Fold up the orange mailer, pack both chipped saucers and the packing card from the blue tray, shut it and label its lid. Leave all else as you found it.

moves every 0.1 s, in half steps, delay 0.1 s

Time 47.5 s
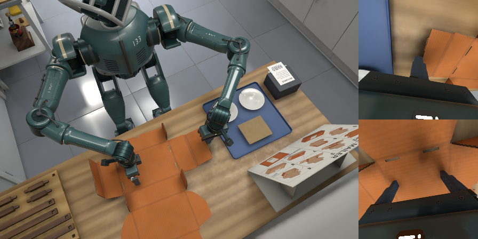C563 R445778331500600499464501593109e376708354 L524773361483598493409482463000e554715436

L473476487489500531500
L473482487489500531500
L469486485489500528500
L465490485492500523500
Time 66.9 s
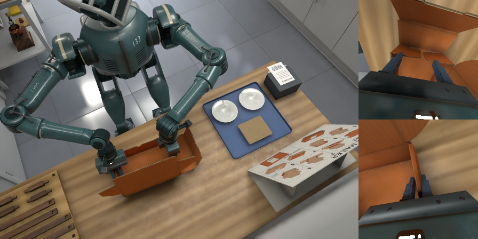C563 R434772320519587456407502463014e351711359 L485763348500600500536500407078e528700409

hold
hold
R502500501500500500495 L500504500500500500497
R502500501500500500504
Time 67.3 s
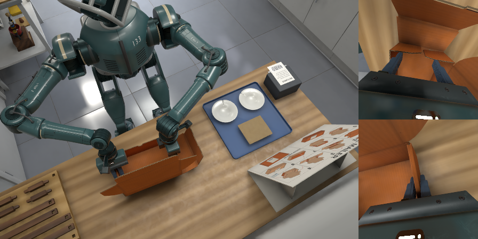C563 R435772320519588456407502463012e352710359 L485763347500600499536499407078e528700409

hold
hold
R500500500501500498504 L500502500
hold
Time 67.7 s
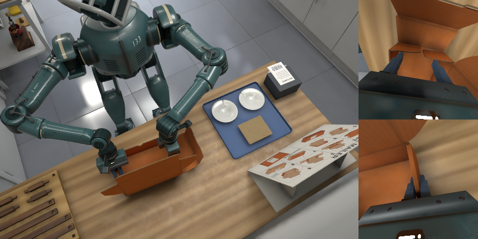C563 R435772320519588456407502463011e352710359 L485763347500600499536499407075e528700409

hold
hold
hold
hold
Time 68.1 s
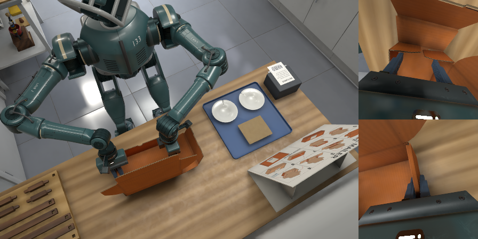C563 R435772320519588456407502463010e352710359 L485763347500600499536499407075e528700409

hold
hold
hold
hold
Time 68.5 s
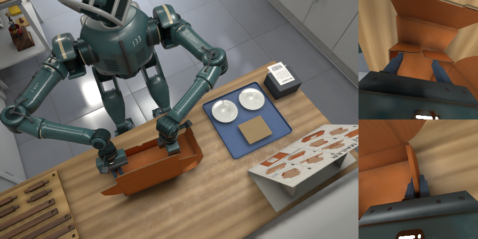C563 R435772320519588456407502463009e352710359 L485763347500600499536499407075e528700409

R503506499498498499500
R505512496497496501500
R505516496497496501500
R503522495497496501500
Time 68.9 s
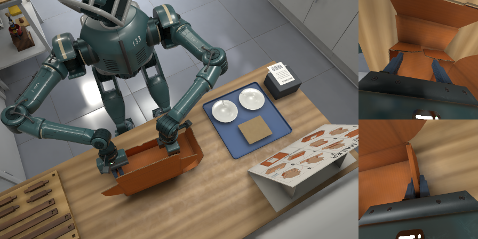C563 R435772320520587454408501462009e352711359 L485763348500600499536499407075e528700409

R501526498
R501526498
R500524500
R500522500
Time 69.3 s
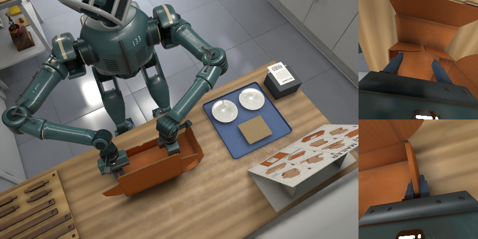C563 R436774319520586453408500461009e352712358 L485763348500600499536499407075e528700409

hold
hold
R499522502
R501524503
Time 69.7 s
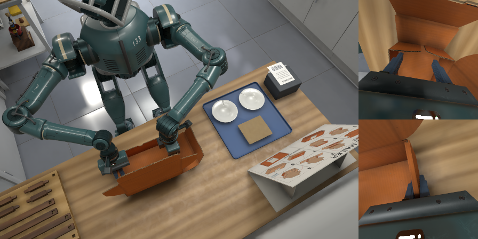C563 R436775319520586453408500461009e352712358 L485763348500600499536499407075e528700409

R501528503
R501530503
R501534503
R501538503
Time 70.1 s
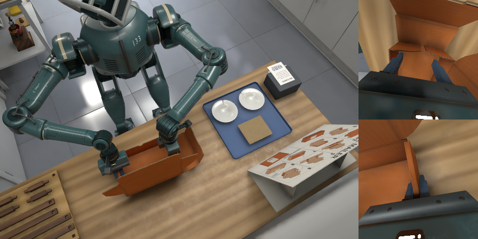C563 R436775319520586453408500461009e353712358 L485763348500600499536499407075e528700409

R502540501
R500544500
hold
hold
